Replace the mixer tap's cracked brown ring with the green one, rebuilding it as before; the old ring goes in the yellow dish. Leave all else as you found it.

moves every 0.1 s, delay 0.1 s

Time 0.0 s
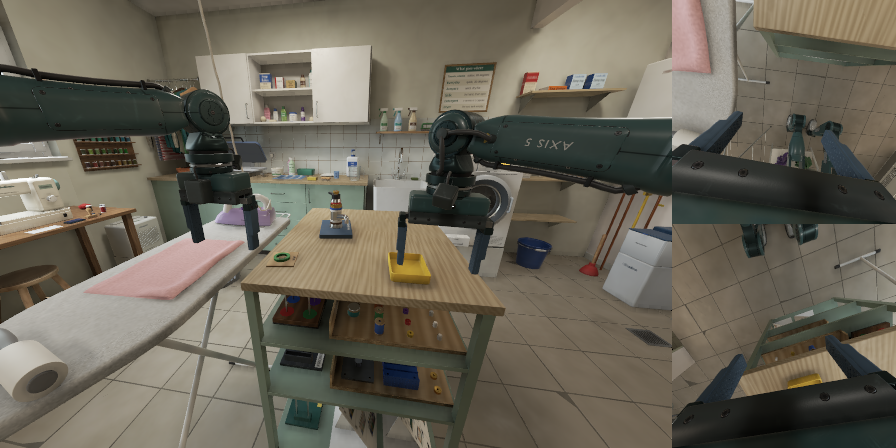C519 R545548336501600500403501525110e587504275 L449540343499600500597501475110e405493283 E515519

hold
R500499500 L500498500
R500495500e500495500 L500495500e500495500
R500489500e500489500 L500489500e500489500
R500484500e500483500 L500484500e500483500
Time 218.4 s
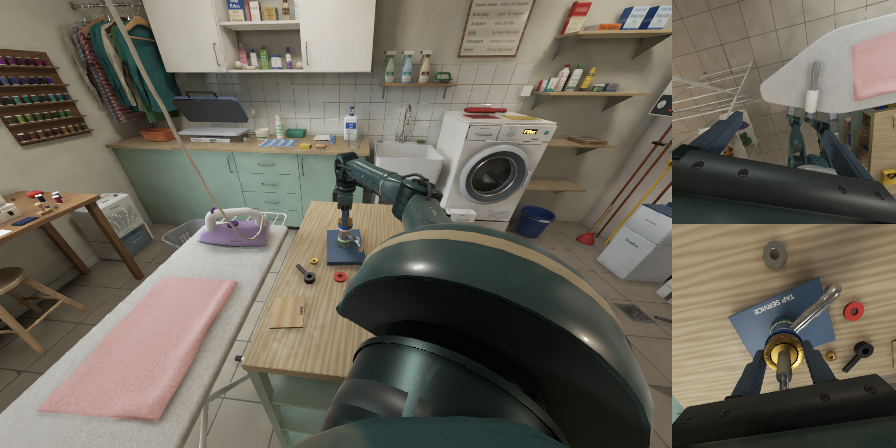C533 R508607420500600500468500405050e543551354 L373534211500600499552501585110e418487151 E442533

R499500499500541500500
R500500499500525500510
R500500500500512500500
R500500500
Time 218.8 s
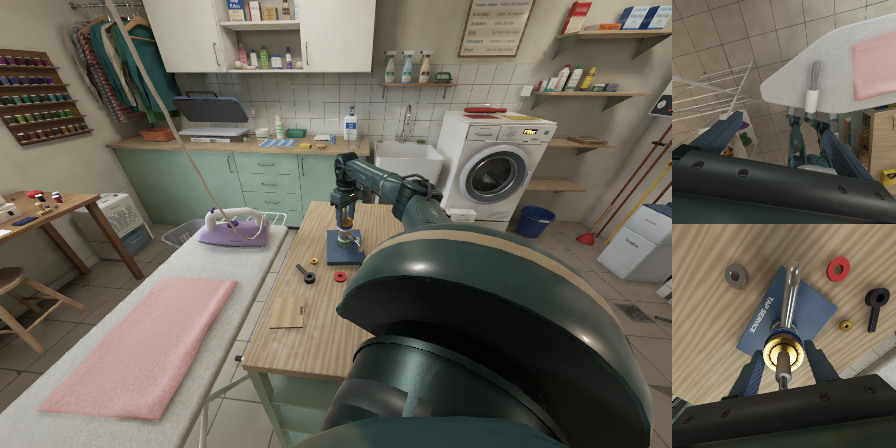C533 R508607420500600500432500427059e543551354 L373534211500600499552501585110e418487151 E442533

hold
R500500500500496500500
R500500501500478500500
R500500500500459500500
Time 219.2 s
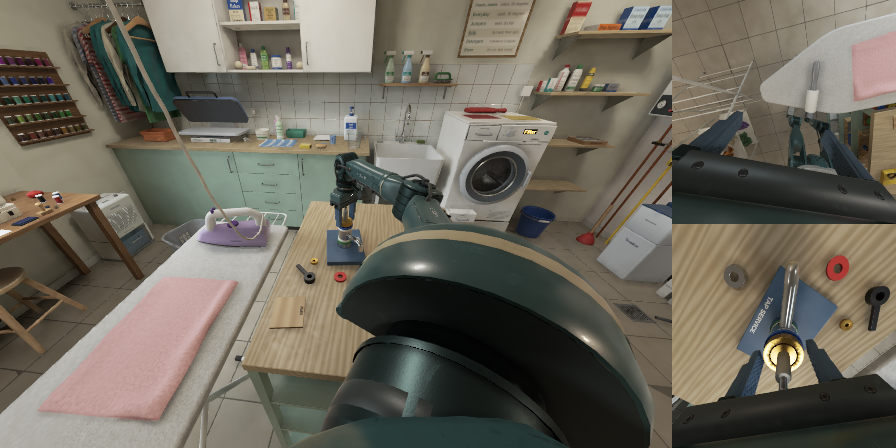C533 R508607420500600500441500419060e543551354 L373534211500600499552501585110e418487151 E442533

R500500500500449500500
R500500500500447500500
R500500500500446500500
R500500500500446500500
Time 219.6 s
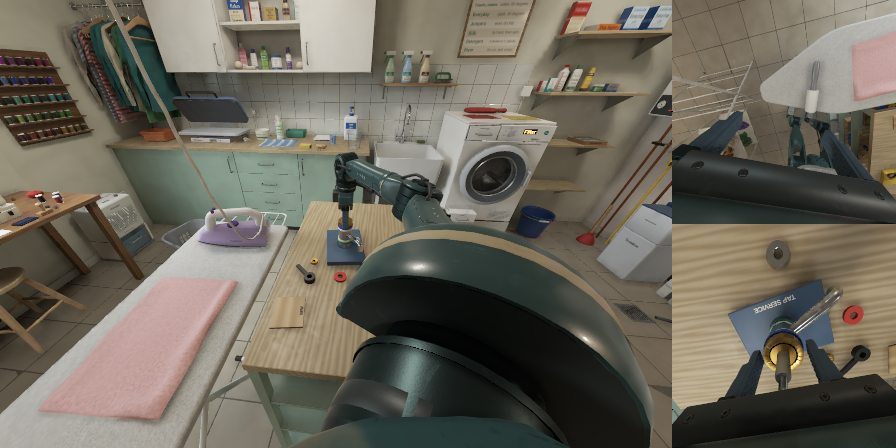C533 R508607420500600500513500401060e543551354 L373534211500600499552501585110e418487151 E442533

R500499500500446500500
R500500500500447500500
R500500500500447500500
R500500500500446500500
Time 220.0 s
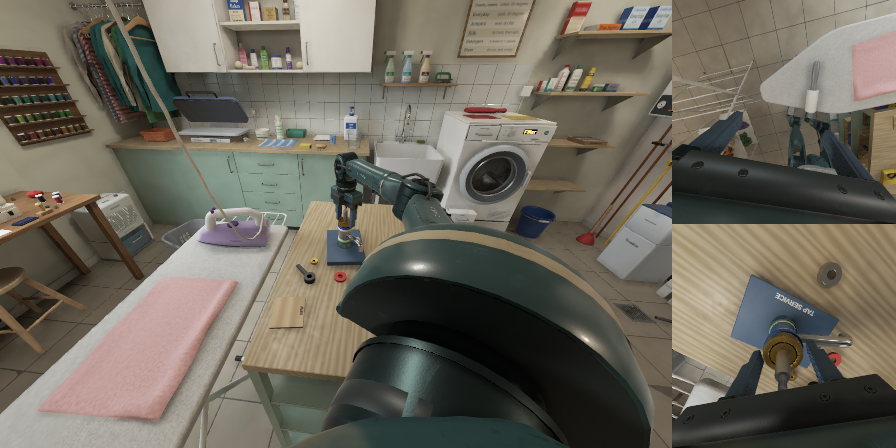C533 R508607420500600500579500439060e543550354 L373534211500600499552501585110e418487151 E442533

R500500500500446500500
R500500500500446500500
R500500500500446500500
R500500500500447500500
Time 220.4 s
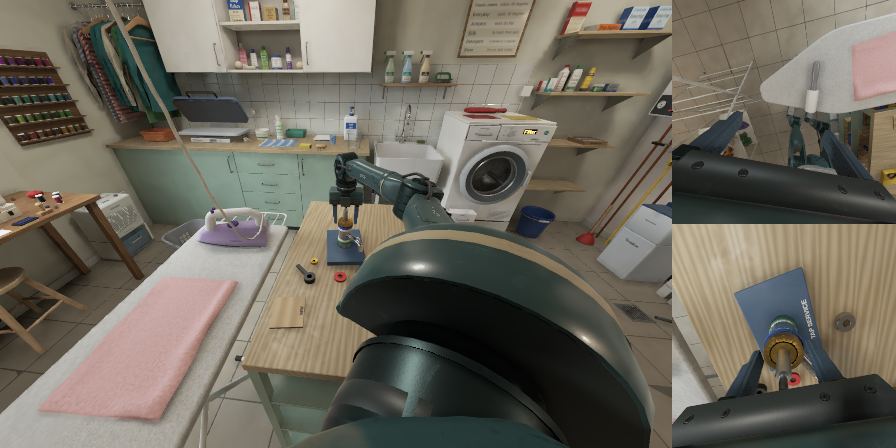C533 R508607420500600500599500514060e543550354 L373534211500600499552501585110e418487151 E442533

R500500500500447500500
R500500500500446500500
R500500500500446500500
R500500500500447500500
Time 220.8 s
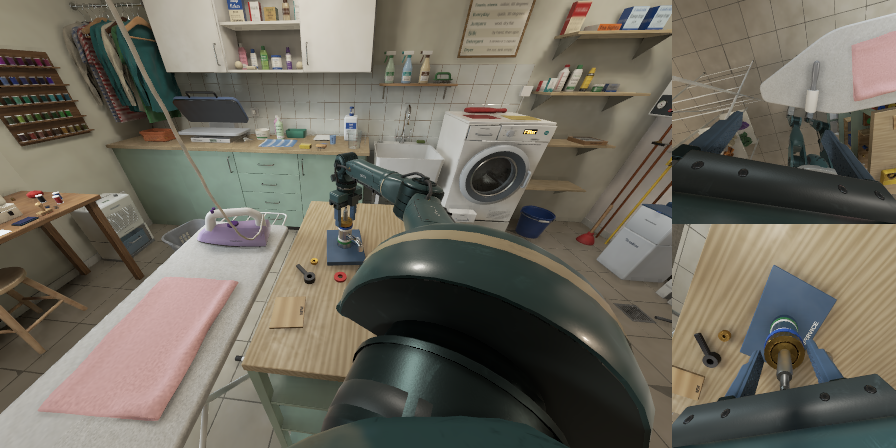C533 R508607420500600500561500580060e543550354 L373534211500600499552501585110e418487151 E442533

R500500500500447500500
R500500501500447500500
R500500501500446500500
R500500500500446500500
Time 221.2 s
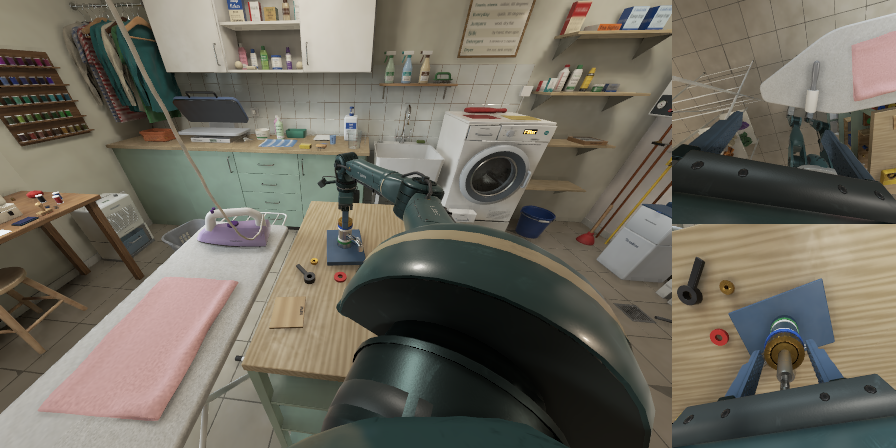C533 R508607420500600500487500599060e543550354 L373534211500600499552501585110e418487151 E442533

R500500499500446500500
R500500500500450500500
R500500500500468500500
hold
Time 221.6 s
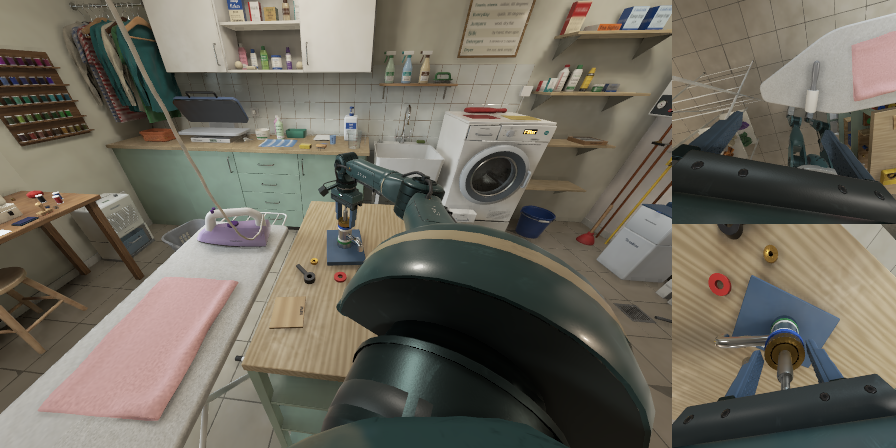C533 R508607420500600500429500570060e543550354 L373534211500600499552501585110e418487151 E442533

hold
R500500500500500500481
hold
hold
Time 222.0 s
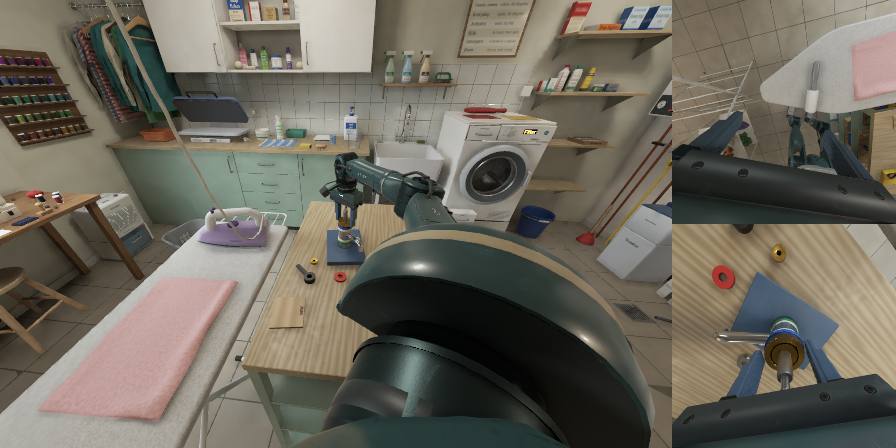C533 R508607420500600500427499569050e543550354 L373534211500600499552501585110e418487151 E442533

hold
hold
hold
R501500500500524500500
R501500500500547500500
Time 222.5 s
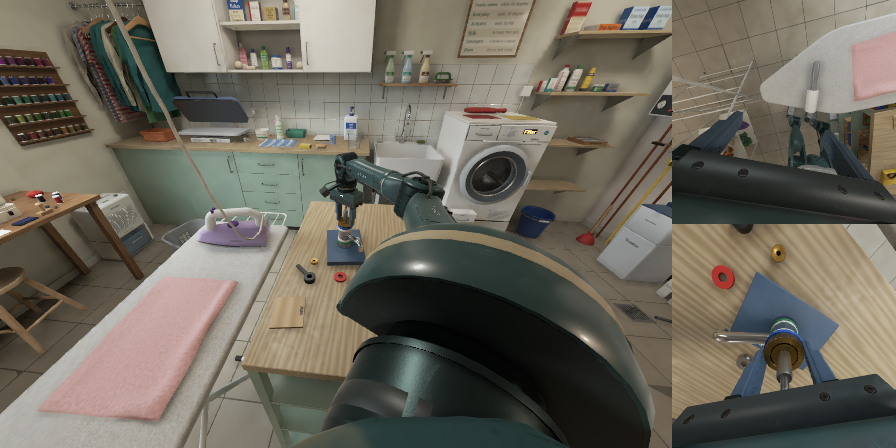C533 R508607420500600500437499577050e543550354 L373534211500600499552501585110e418487151 E442533

R501500500499556500500
R501500500499556500500
R501500499500557500500
R501500499500557500500
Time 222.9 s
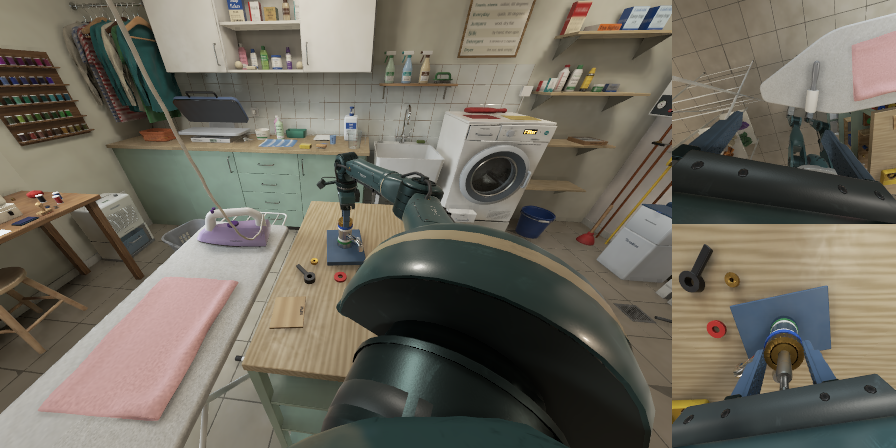C533 R508607420500600500514500599050e543550354 L373534211500600499552501585110e418487151 E442533

R501500499500557500500
R501500499500557500500
R500500499499557500500
R500500499499557500500
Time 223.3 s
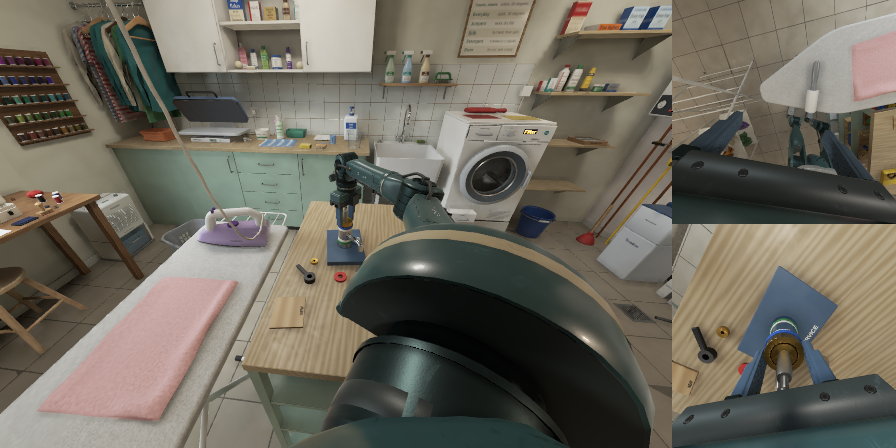C533 R508607420500600500582500557050e543550354 L373534211500600499552501585110e418487151 E442533

R500500499499557500500
R500500498500557500500
R500500498500557500500
R500500498499557500500
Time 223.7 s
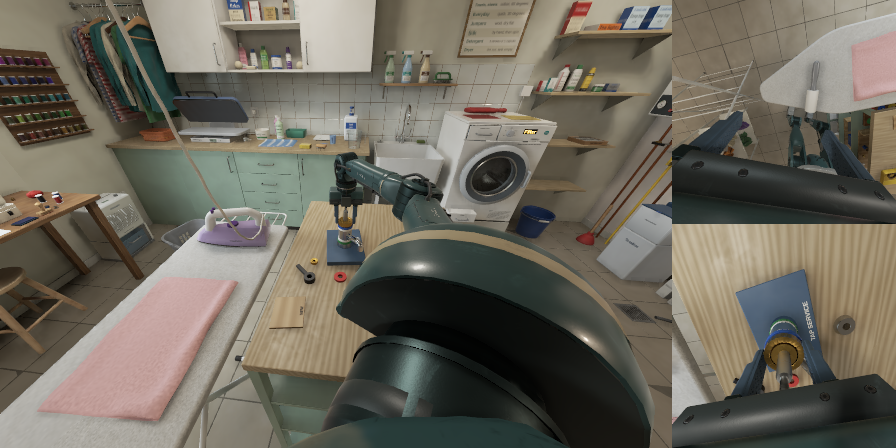C533 R508607420500600501597500477050e543551353 L373534211500600499552501585110e418487151 E442533

R500500498499557501500
R500500499500557501500
R500500499500556501500
R499500499500557500500
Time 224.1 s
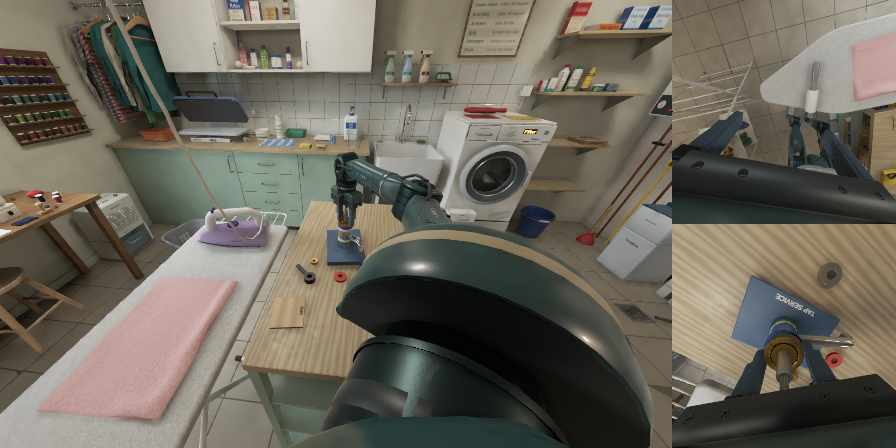C533 R508607420500600500548500413050e543551353 L373534211500600499552501585110e418487151 E442533

R499500499500557500500
R499500499500557500500
R499500499500557500500
R499500499500554500500
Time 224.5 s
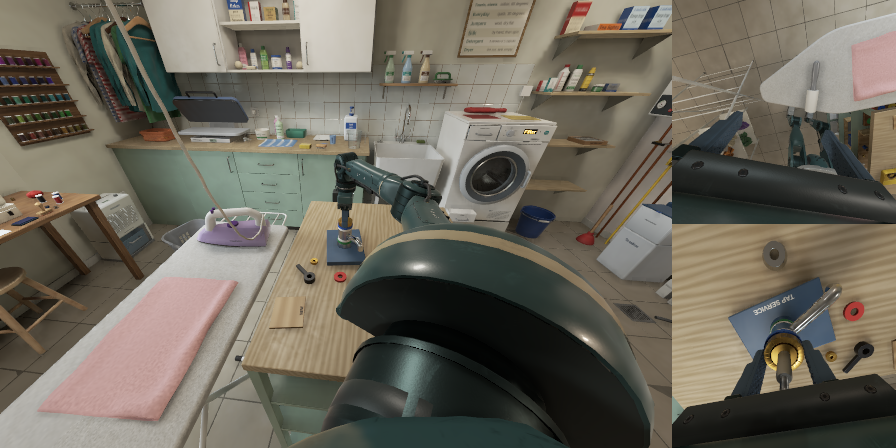C533 R508607420500600500467500405050e542552353 L373534211500600499552501585110e418487151 E442533

R499500499500541500500
R499500499501525500510
R499500500501512500500
R500500500
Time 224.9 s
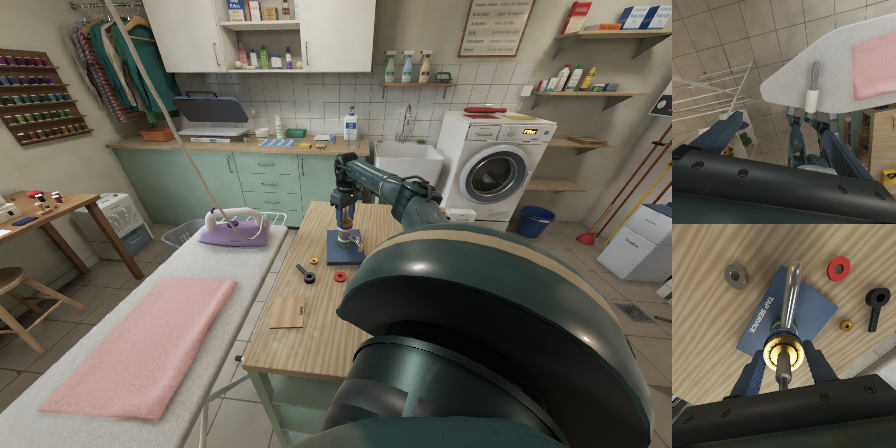C533 R508607420500600500431500427060e543552353 L373534211500600499552501585110e418487151 E442533

hold
R500500500500496500500
R500500500500478500500
R500500500500458500500
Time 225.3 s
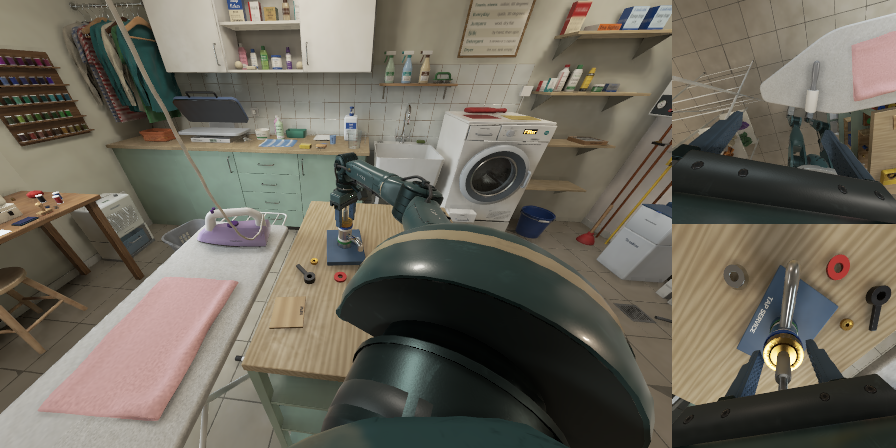C533 R508607420500600500441500420060e543552353 L373534211500600499552501585110e418487151 E442533

R500500500500448500500
R500500500500447500500
R500500500500447500500
R500500501500446500500
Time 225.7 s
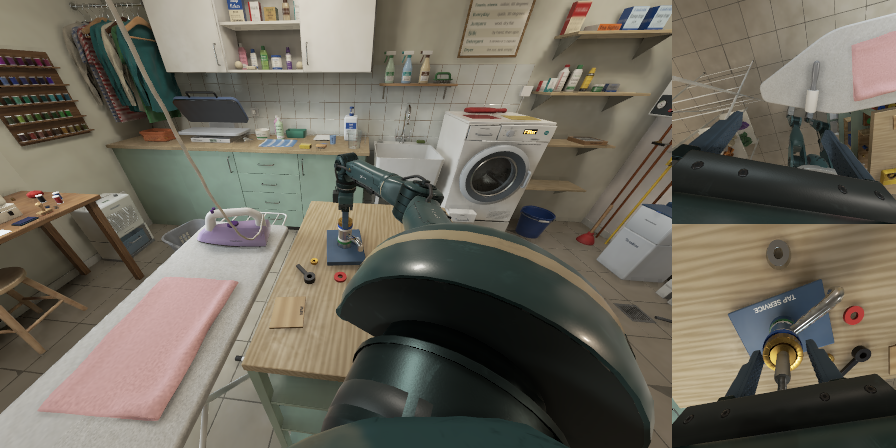C533 R508607420500600500513500401060e543551353 L373534211500600499552501585110e418487151 E442533

R500500501500446500500
R499500500500446500500
R500500499500447500500
R500500500500447500500
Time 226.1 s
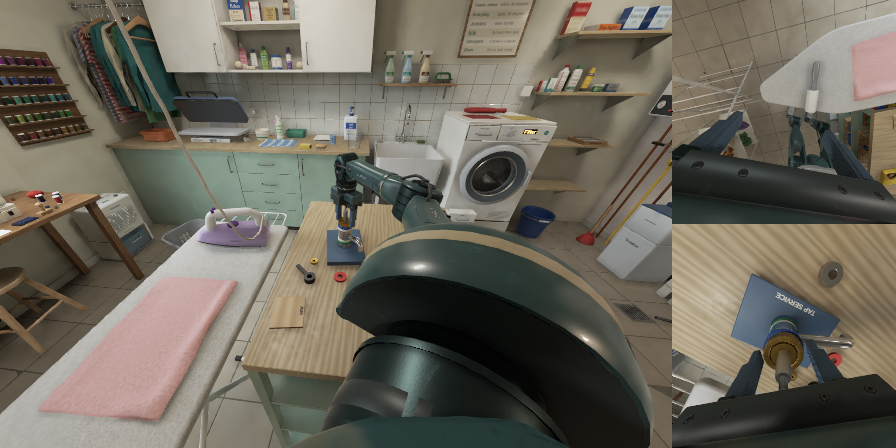C533 R508607420500600500580500439060e543551353 L373534211500600499552501585110e418487151 E442533

R500500500500447500500
R500500500500446500500
R500500500500446500500
R500500500500447500500
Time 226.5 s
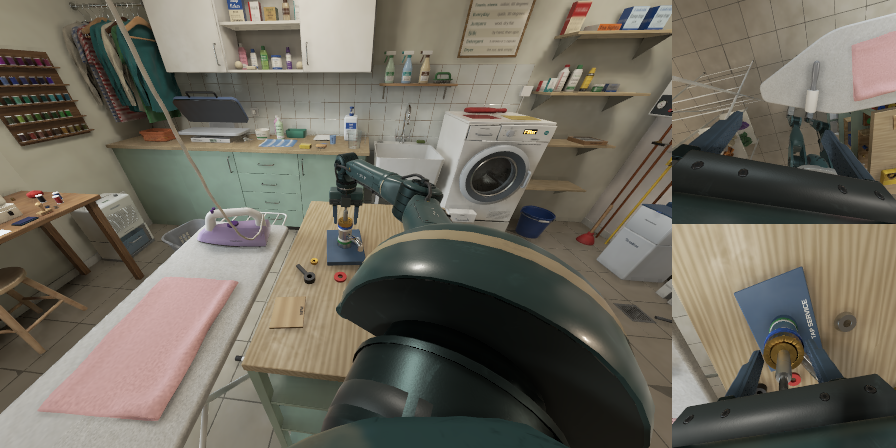C533 R508607420500600500599500513060e543551354 L373534211500600499552501585110e418487151 E442533

R500500500500447500500
R500500500500446500500
R500500500500446500500
R500500500500446500500
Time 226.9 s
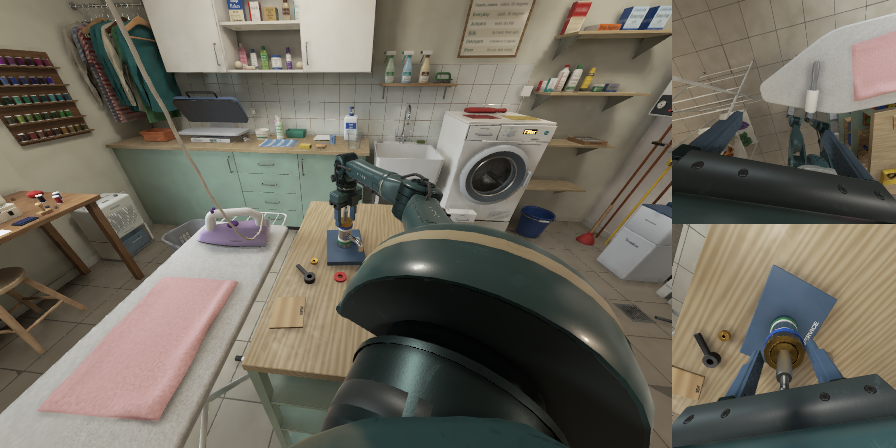C533 R508607420500600500560500580060e543551354 L373534211500600499552501585110e418487151 E442533

R500500500500447500500
R500500500500447500500
R500500500500446500500
R500500500500446500500
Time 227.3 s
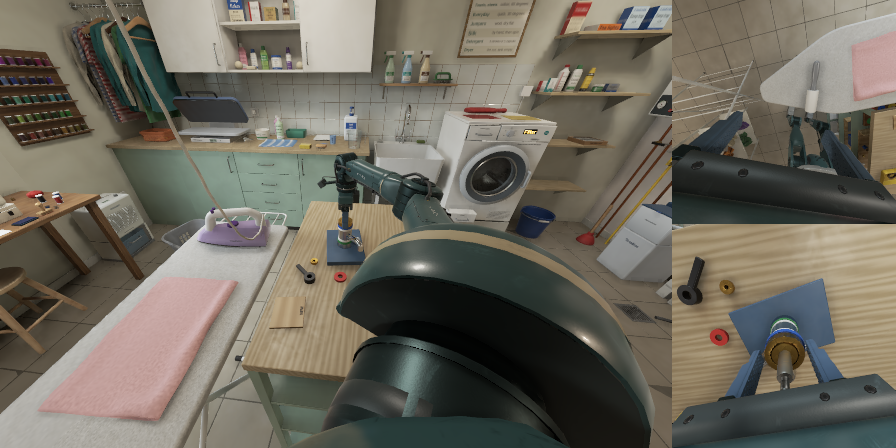C533 R508607420500600500487500599060e543550354 L373534211500600499552501585110e418487151 E442533

R500500500500447500500
R500500500500451500500
R500500500500468500500
hold
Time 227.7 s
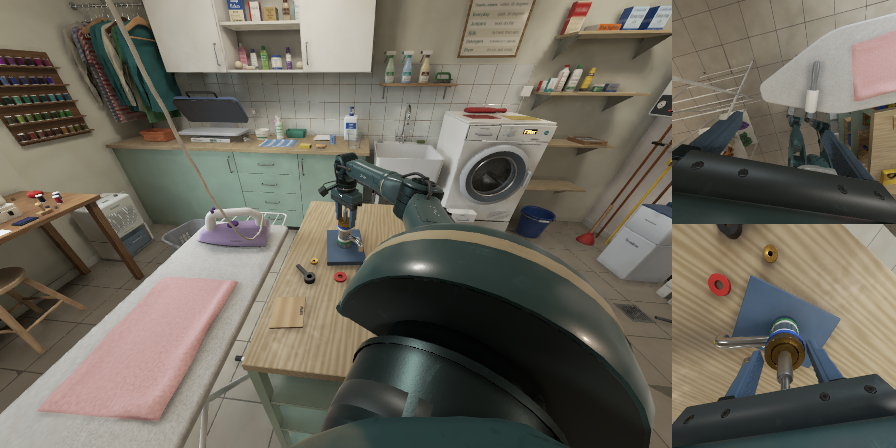C533 R508607420500600500429500570060e543550354 L373534211500600499552501585110e418487151 E442533

hold
R500500500500500500481
hold
hold
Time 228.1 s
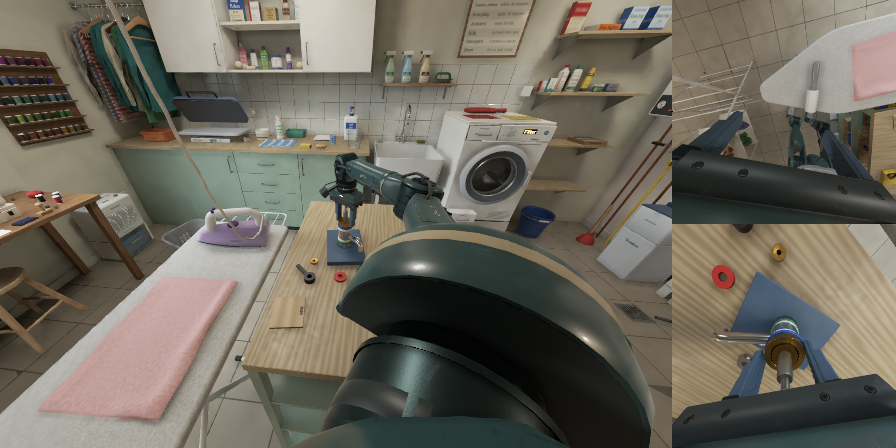C533 R508607420500600500427500569050e543550354 L373534211500600499552501585110e418487151 E442533

hold
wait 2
R500500500500521500500
R500500500500542500500
R501500500500551500500
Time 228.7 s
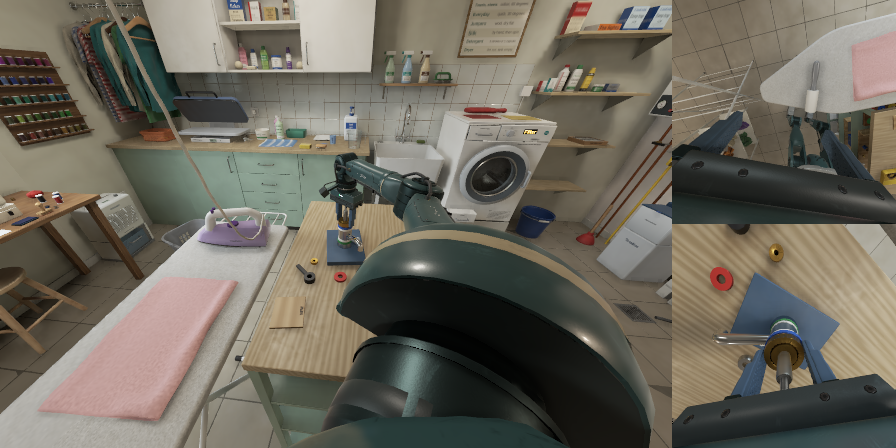C533 R508607420500600500443500582050e543550354 L373534211500600499552501585110e418487151 E442533

R501500500500551500500
R501500499500551500500
R501500499500551500500
R501500499500551500500
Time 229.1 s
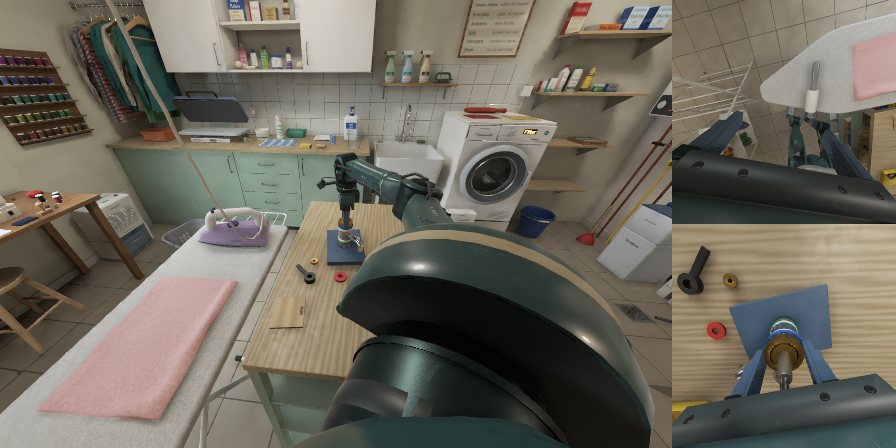C533 R508607420500600500514500599050e543550353 L373534211500600499552501585110e418487151 E442533

R501500499500551500500
R501500499500551500500
R500500499500551500500e501497500
R500500499500551500500
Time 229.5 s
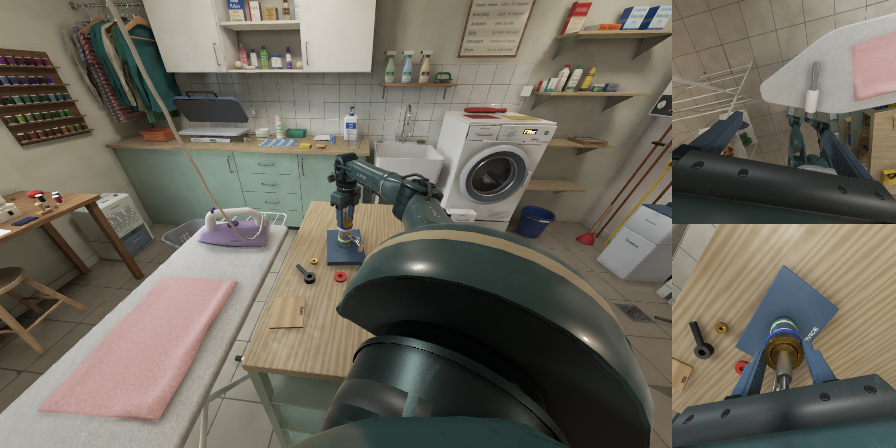C533 R508607420500600500571500570050e543551353 L373534211500600499552501585110e418487151 E442533

R500500499500551500500
R500500499500551500500
R500500499500551500500
R500500499500551501500
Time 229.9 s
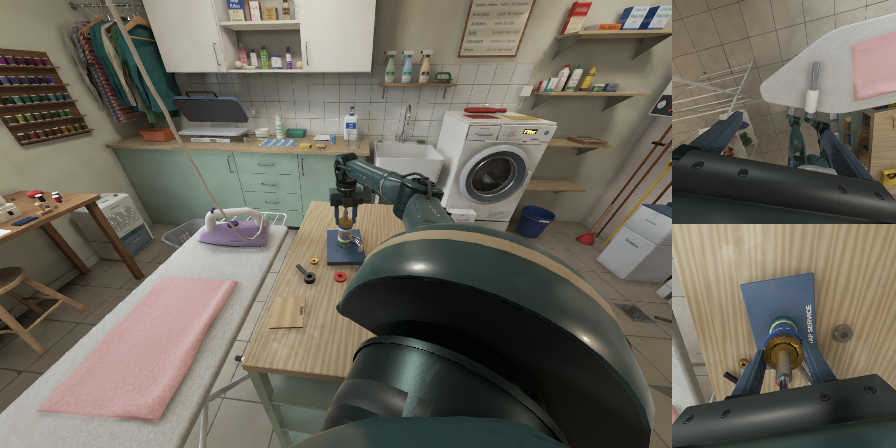C533 R508607420500600500600500494050e543550354 L373534211500600499552501585110e418487151 E442533

R500500499500551501500
R500500499500551501500
R500500499500549501500
R500500499500538501500
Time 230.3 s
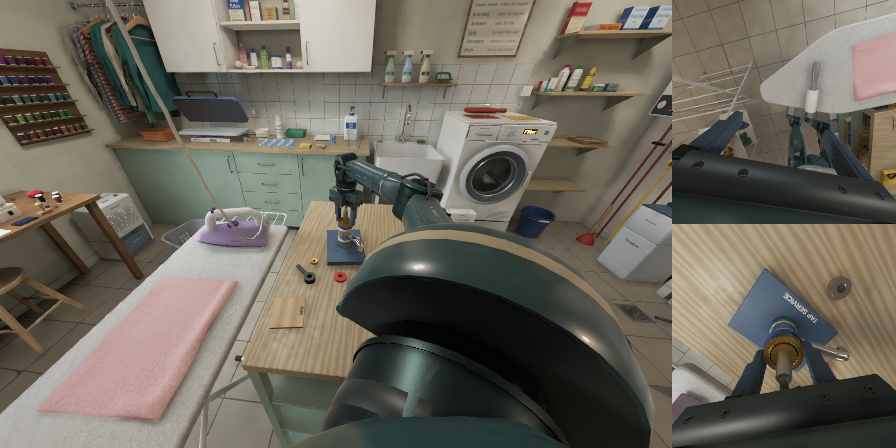C533 R508607420500600500569500428050e543551353 L373534211500600499552501585110e418487151 E442533

R500500499500525500500
R500500499500519500500
R500500499500518500500
R500500499500518500500
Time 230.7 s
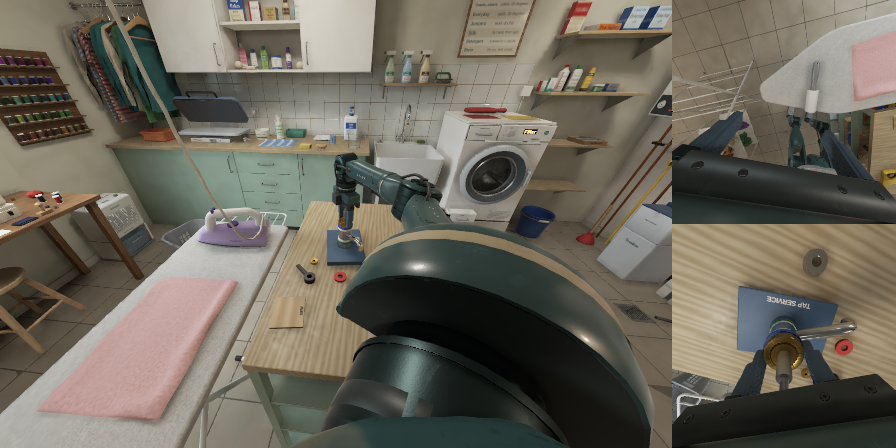C533 R508607420500600500537500407050e542551354 L373534211500600499552501585110e418487151 E442533

R500500499500518500500
R500500499500518500500
R500500499500518500500
R500500499500518500500
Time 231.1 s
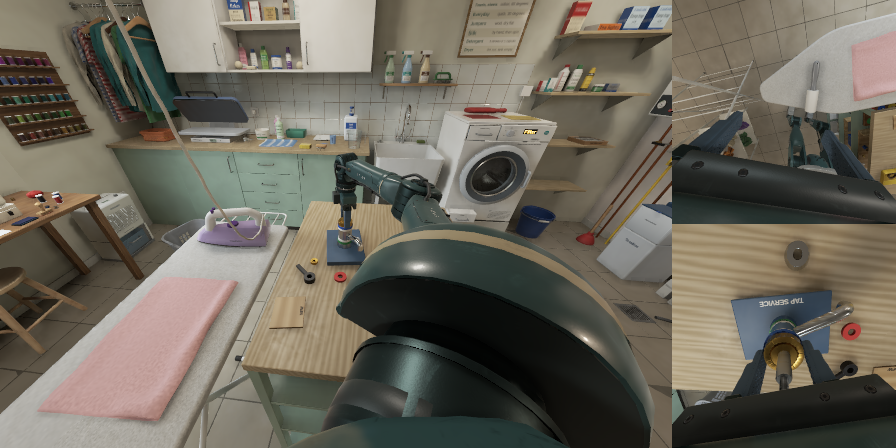C533 R508607420500600500511500401050e542551354 L373534211500600499552501585110e418487151 E442533

R500500499500517500500
R500500499500511500500
hold
hold
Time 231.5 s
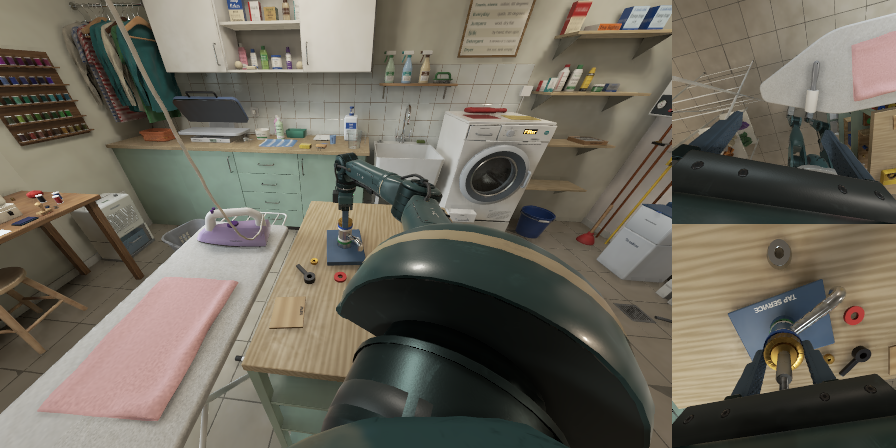C533 R508607420500600500493500400050e542551353 L373534211500600499552501585110e418487151 E442533

R500500500500500500500
hold
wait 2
R500500500500500500516
hold
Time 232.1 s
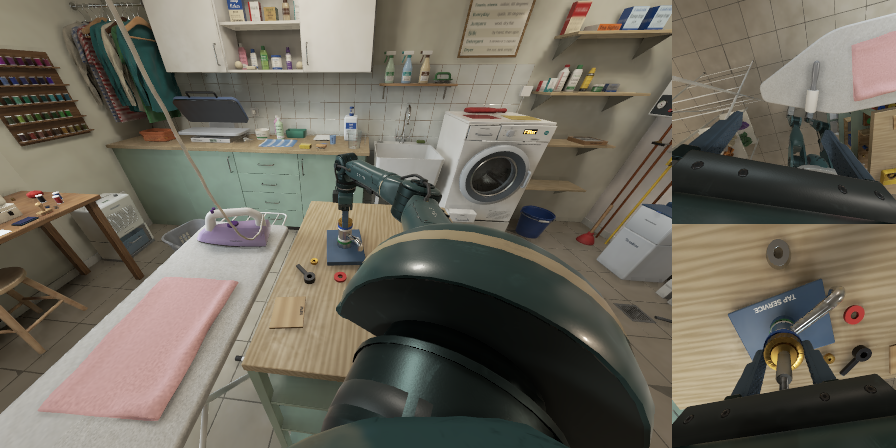C533 R508607420500600500493500400050e542551354 L373534211500600499552501585110e418487151 E442533

hold
hold
R500499500
R500489499500501500500
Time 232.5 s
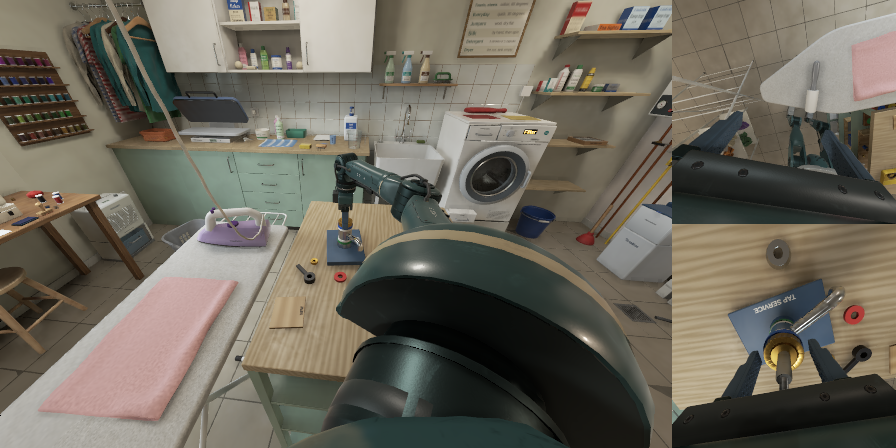C533 R508607420500600500493500400066e542551354 L373534211500600499552501585110e418487151 E442533

R500476499500501500490
R499463495500498500500
R498457490500496500500
R498462482500495500500
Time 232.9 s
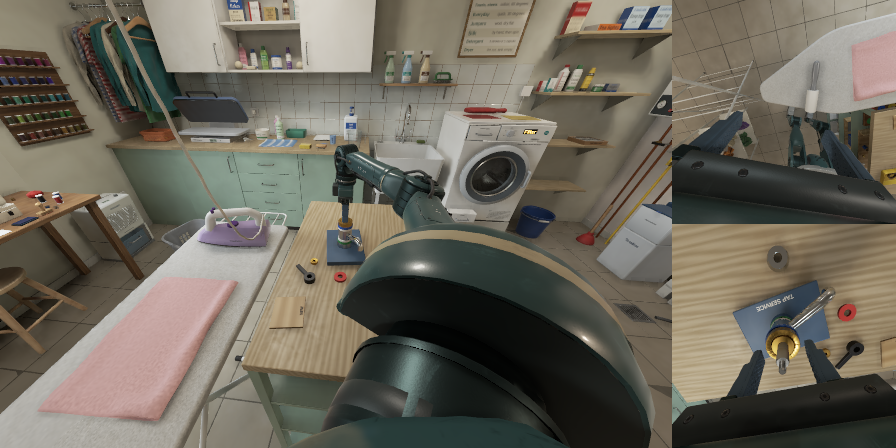C533 R508598419500600500493500400056e544548354 L373534211500600499552501585110e418487151 E442533

R497474475500495500500
R496489467500495500500
R495501460500495500500
R495513456500494500500
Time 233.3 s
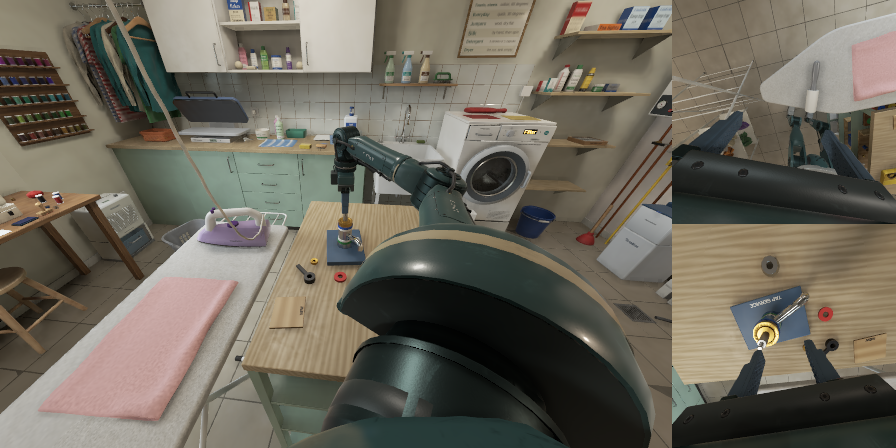C533 R506586407500600501502501400056e557542350 L373534211500600499552501585110e418487151 E442533

R495523455499493501500
R495532459499493501500
R495538465499493500500
R496544472499493500500
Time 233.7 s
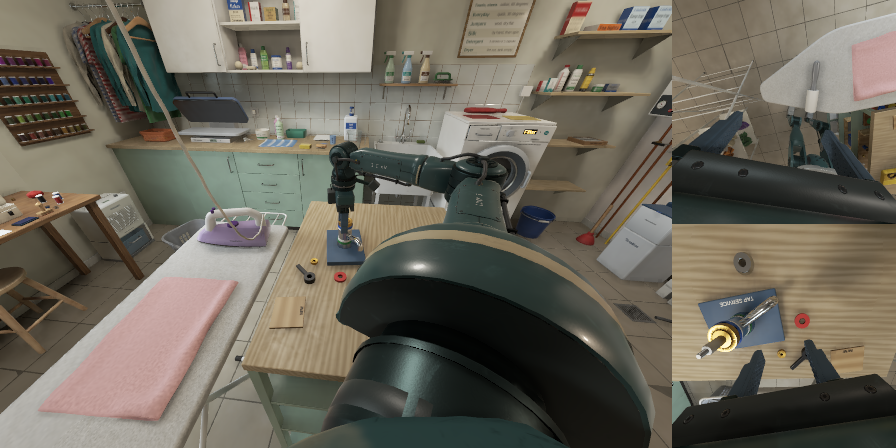C533 R505597389500600501511501401056e566536345 L373534211500600499552501585110e418487151 E442533

R497547479499494500500
R499543487499495500500
R500537493500496500500
R500527497500497501500
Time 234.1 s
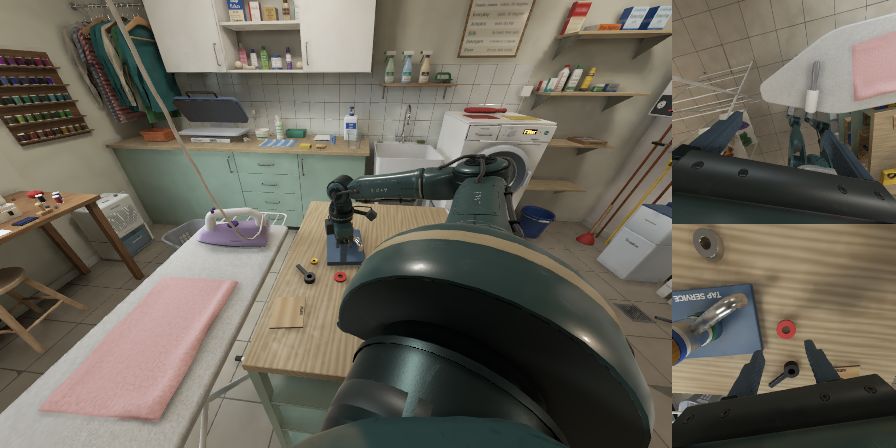C533 R504615381501600500520500402056e566538346 L373534211500600499552501585110e418487151 E442533

R500519499
R500510501
hold
R500500500
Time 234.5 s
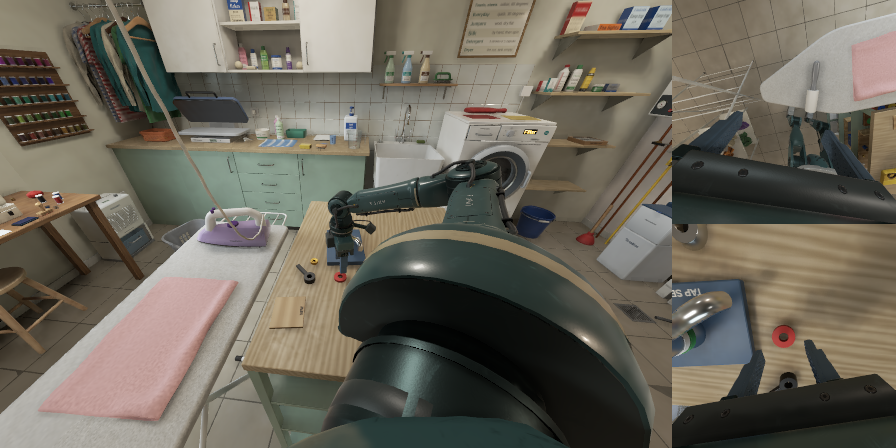C533 R504622381500600500522500402056e565539346 L373534211500600499552501585110e418487151 E442533

hold
R500501500
R500510500
R500521500
R500526500
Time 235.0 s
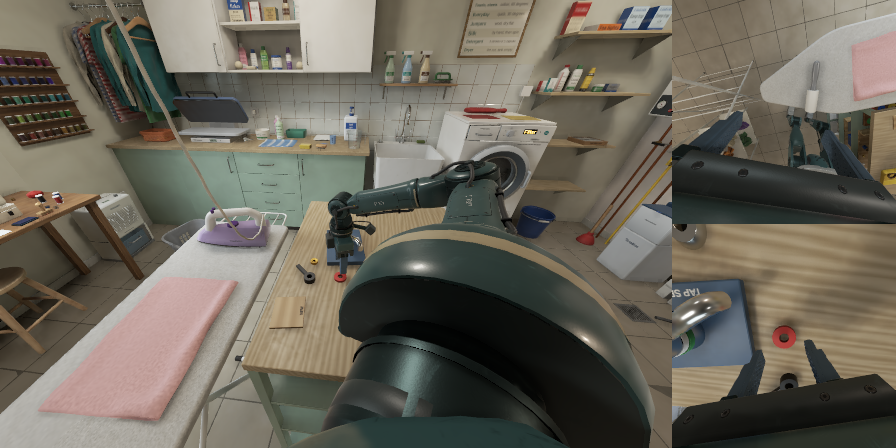C533 R504625381500600500522500402056e564541347 L373534211500600499552501585110e418487151 E442533

R500526500
R500520500
R500514500
R500507500
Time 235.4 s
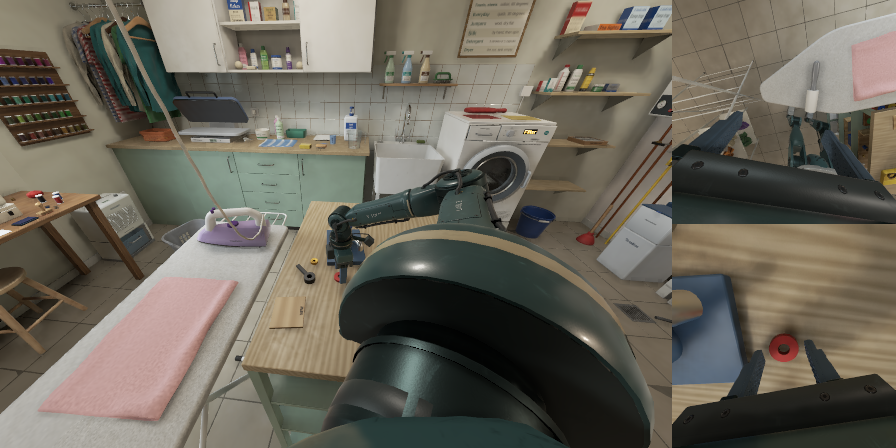C533 R504635381500600500521500402056e561545348 L373534211500600499552501585110e418487151 E442533

R500503500
hold
R500500500500500499477
hold
